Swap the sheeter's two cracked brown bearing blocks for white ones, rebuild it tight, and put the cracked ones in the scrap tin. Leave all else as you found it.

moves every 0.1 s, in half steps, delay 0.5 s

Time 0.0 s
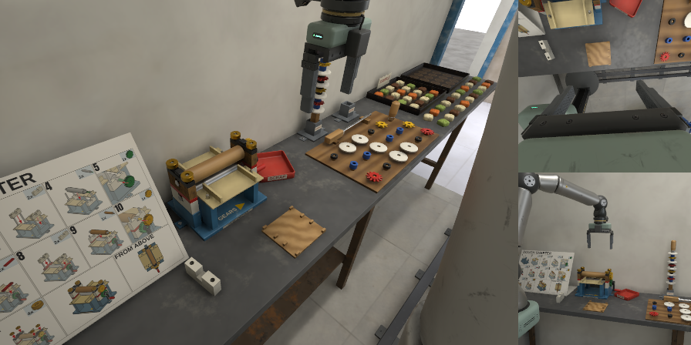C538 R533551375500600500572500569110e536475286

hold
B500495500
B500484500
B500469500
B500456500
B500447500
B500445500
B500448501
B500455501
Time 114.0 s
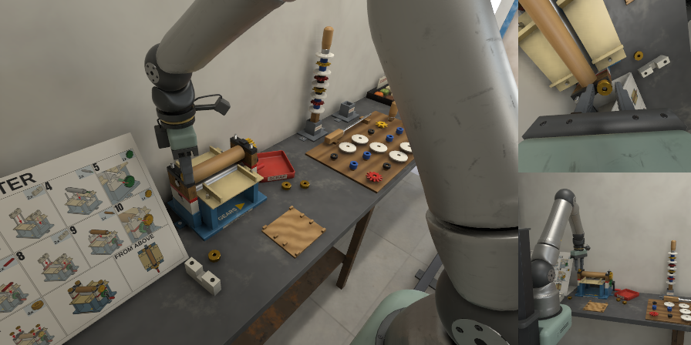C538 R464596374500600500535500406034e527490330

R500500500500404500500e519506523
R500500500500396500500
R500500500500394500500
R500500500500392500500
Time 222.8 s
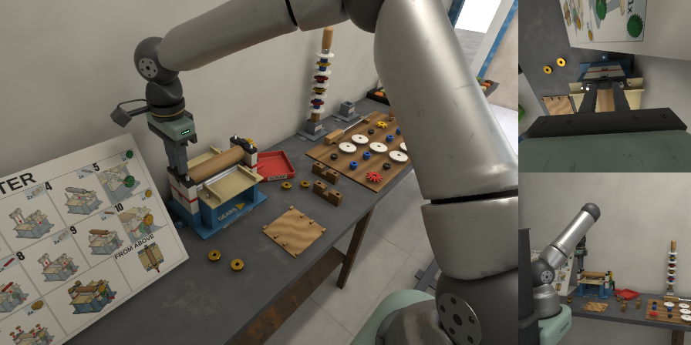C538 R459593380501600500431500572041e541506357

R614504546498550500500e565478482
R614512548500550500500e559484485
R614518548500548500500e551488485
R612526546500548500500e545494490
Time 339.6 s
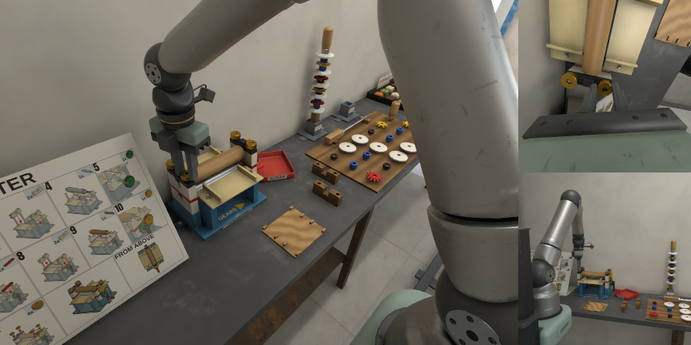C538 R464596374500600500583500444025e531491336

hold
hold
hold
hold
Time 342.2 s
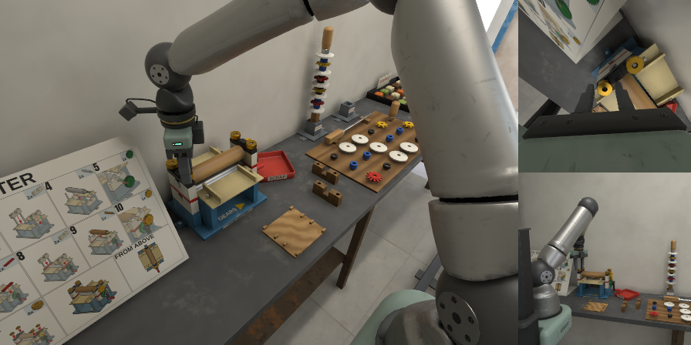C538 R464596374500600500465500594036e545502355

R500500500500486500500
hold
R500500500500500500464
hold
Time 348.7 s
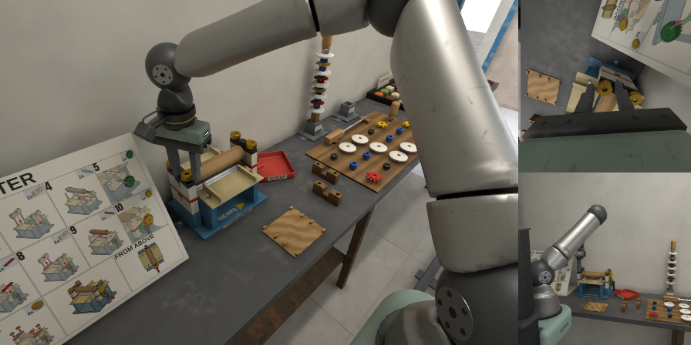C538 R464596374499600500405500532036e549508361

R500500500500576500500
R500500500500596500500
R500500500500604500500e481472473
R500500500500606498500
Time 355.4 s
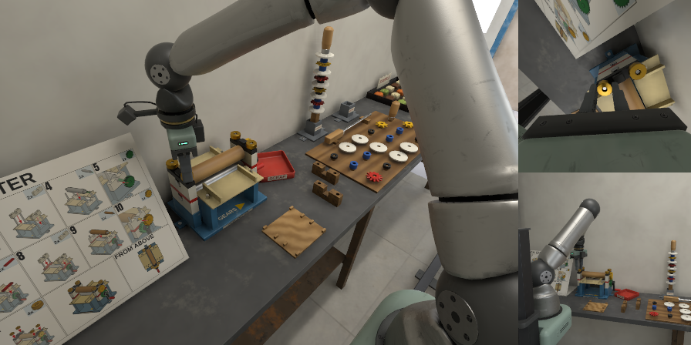C538 R464596374499600500478500597025e544501354

R502502498500608498500
R502502498500606498500e479490477
R500502498500608500500
R500502498500608500500
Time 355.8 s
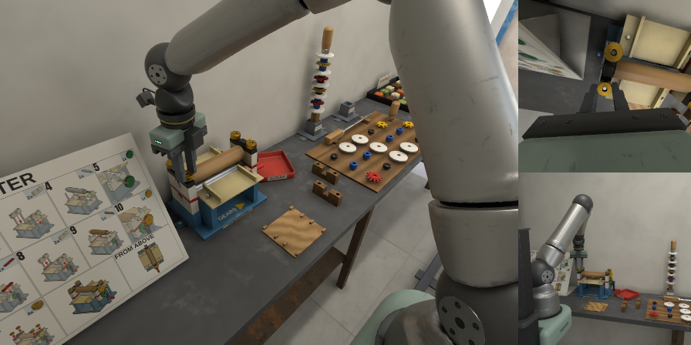C538 R464596375499600500557500582025e540496347

R500502498500608500500
R500502498498608500500
R500502498498604500500e485496481
R500502498500588500500
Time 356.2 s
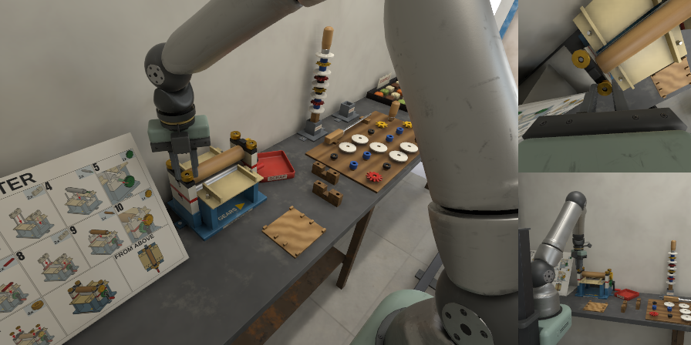C538 R464596375500600501599500513025e535493341

R500502498500570500500
R500502498500548500500
R500502498500528500511
R500502500500514500500
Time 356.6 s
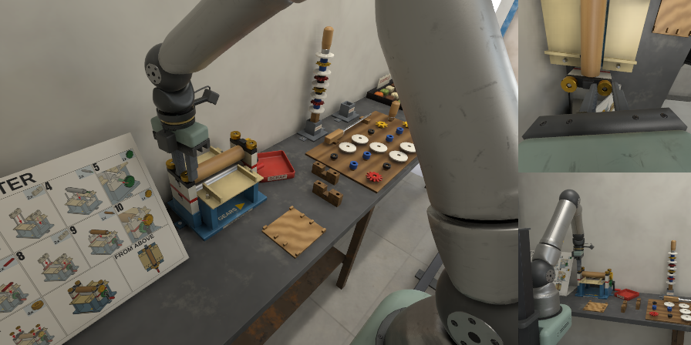C538 R464596375500600500576500435025e530491335

hold
hold
R500498500
hold
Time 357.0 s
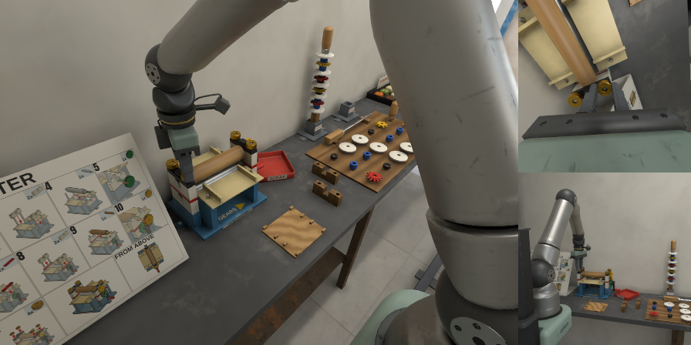C538 R464596374500600500538500408026e528490331

hold
hold
R500500500500456500500
R500500500500412500500e517506523
R500502500500396500500
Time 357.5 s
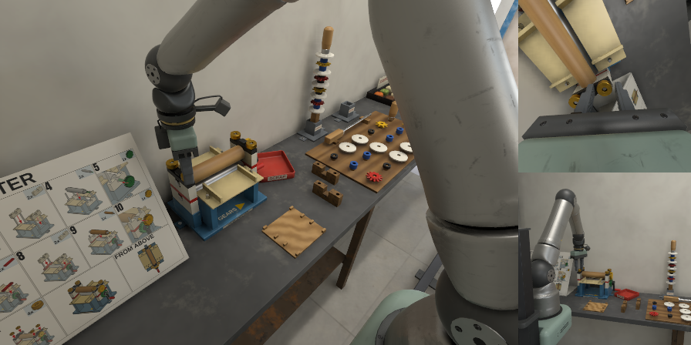C538 R464597374500600500535500406036e528490331

R500502500500394500500
R498500500500394500500
R500500500500394500500e521510527
R500500500500392500500
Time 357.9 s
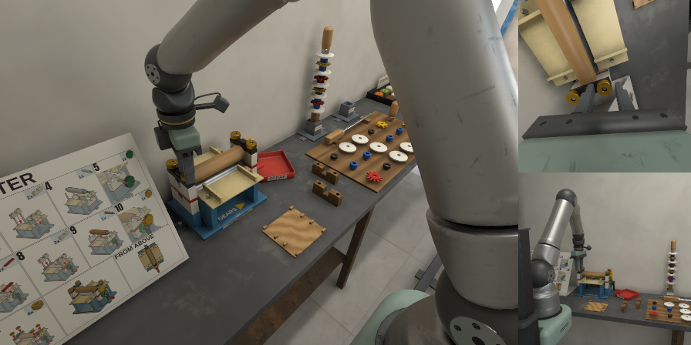C538 R464596374500600500556500417036e528490332

R500500500500392500500
R500500500500392500500e520514529
R500500500500394498500
R500500500500394500500
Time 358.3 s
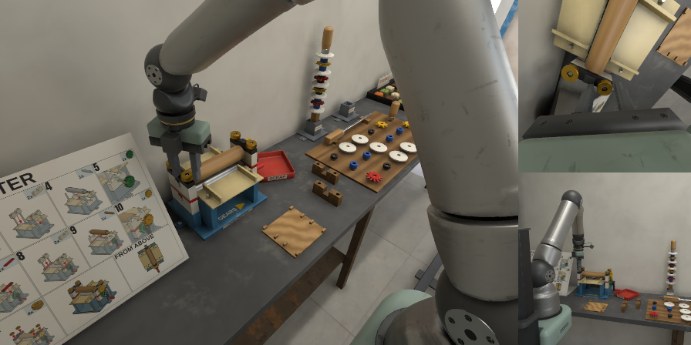C538 R464597374500600500599500484036e532492337

R498500500500392500500e522518531
R502500500500394500500
R500502500500394500500
R500500500500392500500e520526533
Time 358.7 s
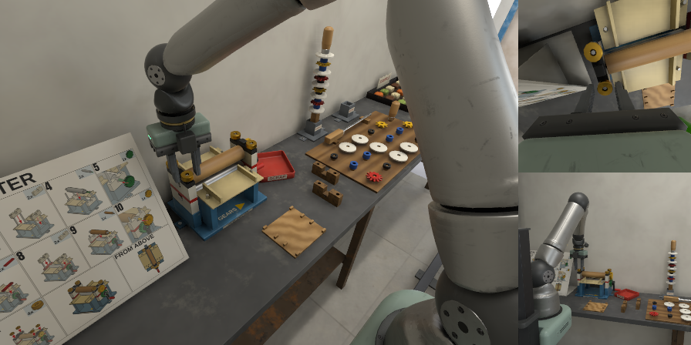C538 R464597374500600500571500570036e538495345

R500500502500392500500
R500500500500394500500
R500500498500396500500e518530531
R500502500500404500500
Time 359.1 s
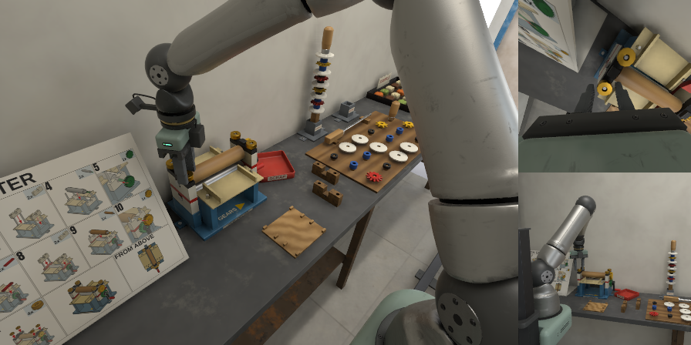C538 R464597374499600500507500600036e542498350

R500502502500420500500
R498500498500454500500
R500500500500486500500
hold
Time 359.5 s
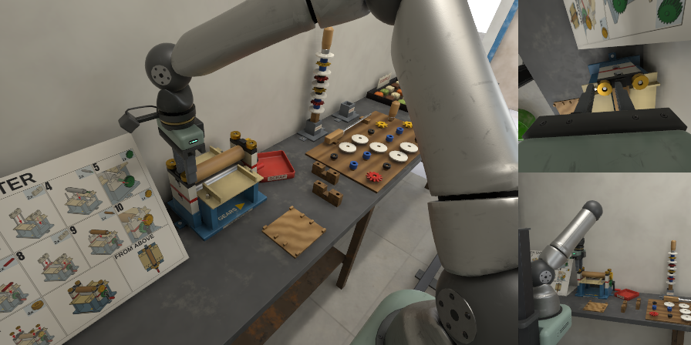C538 R464596374500600500431500572036e546504356

R500500500500500500464
hold
hold
R500500500
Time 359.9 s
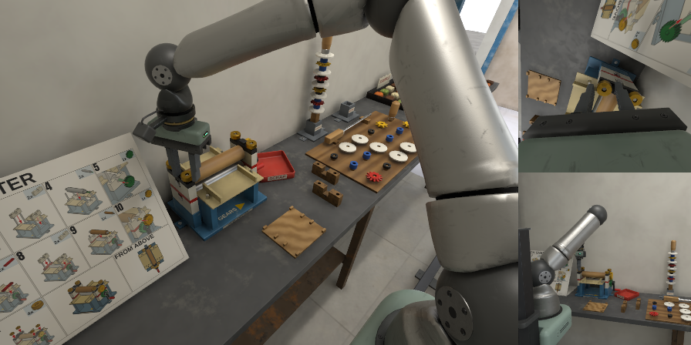C538 R464597374499600500405500532036e549509361

R500500500500508500500
R500500500500544500500
R500500500500584500500e489478479
R500500500500602500500
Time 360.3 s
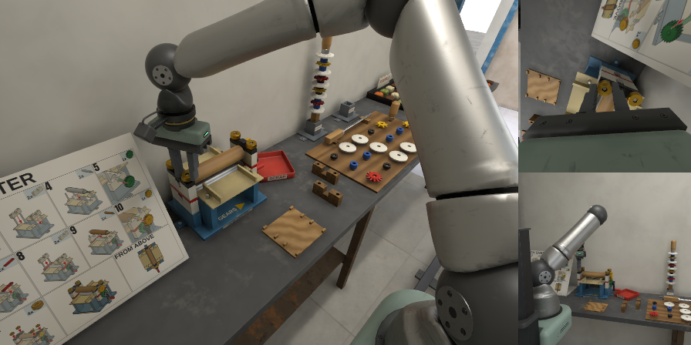C538 R464597374500600500405500532025e549509361

R500500500500606500500
R500500500500606500500e482474471
R500500500500606498500
R500500500500608498500
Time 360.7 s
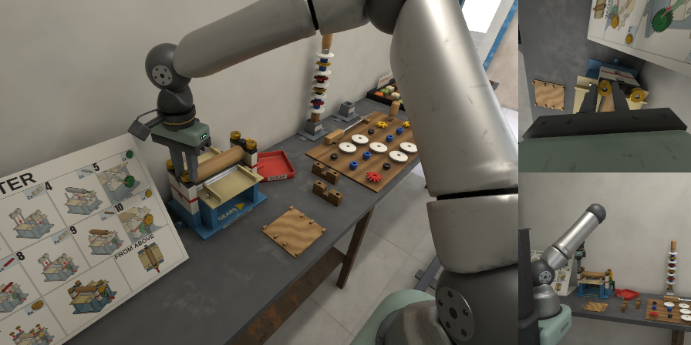C538 R464597374500600500415500553025e548507360

R500500500500608500500e480480471
R500500500500606500500
R500500500500606500500
R500500500500608500500
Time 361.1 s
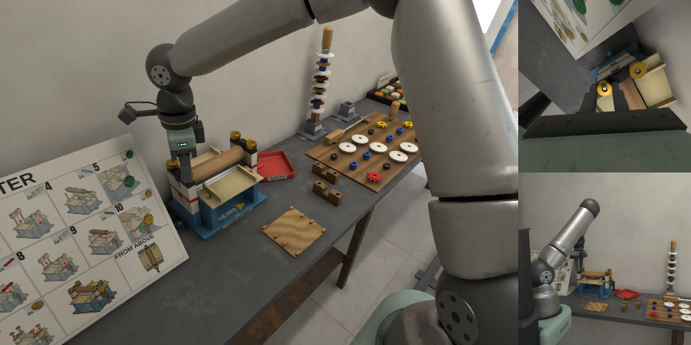C538 R464597374500600500491500600025e543500352

R500500498500608500500e481488475
R500500498500608500500
R500500498500608500500
R500500498500606500500
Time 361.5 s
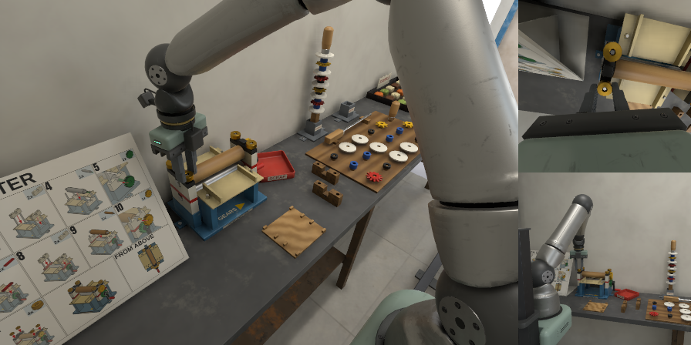C538 R464597374500600500560500580025e540496347

R500500498500606500500e481492479
R500500498500606500500
R500500498500606500500
R500500498500598500500
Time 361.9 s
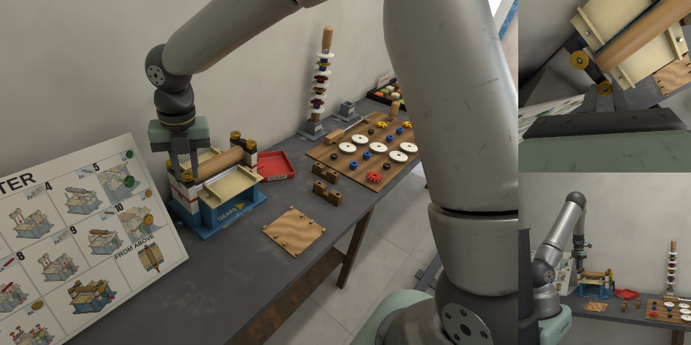C538 R464597375500600500600500509025e535493340

R500500500500584500500
R502500500500552500500
R502500500500520500500
hold
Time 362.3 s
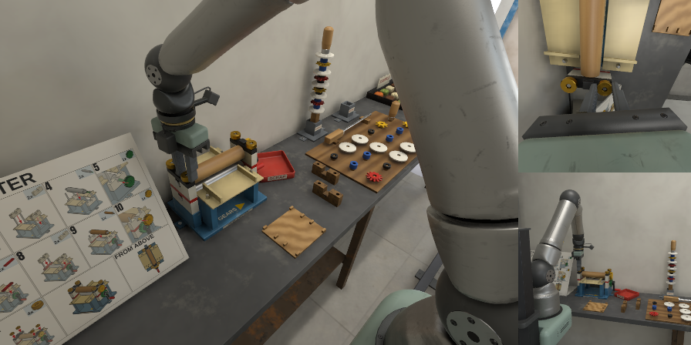C538 R464597374500600500575500434025e531491335

hold
R502500500498502498510
hold
hold
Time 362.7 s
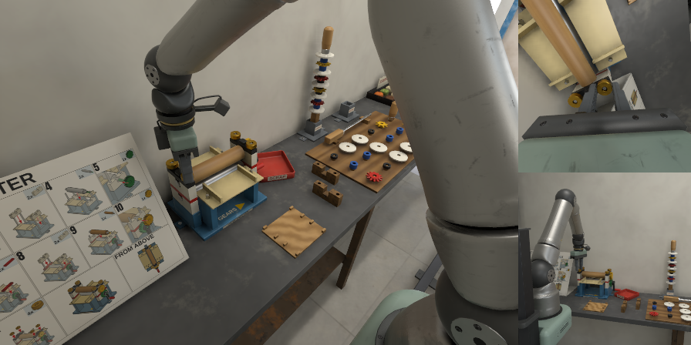C538 R464597374500600500536500407027e527490331

hold
hold
hold
R500496500
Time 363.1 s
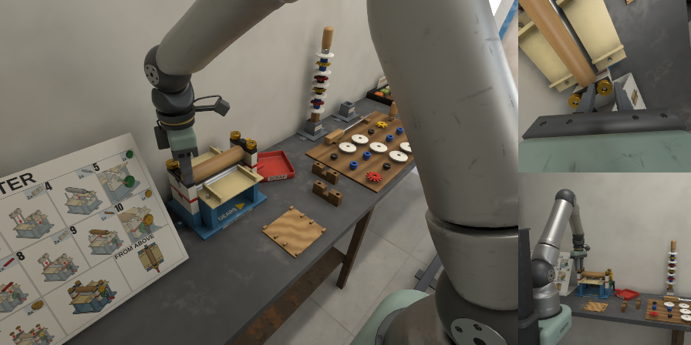C538 R464597374501600500535500406037e527490331

R500490500
R500482500
R504478500500498500503
R526484503500486500500
R553494511500472502500e542482500
R581504518500458502500e554482505
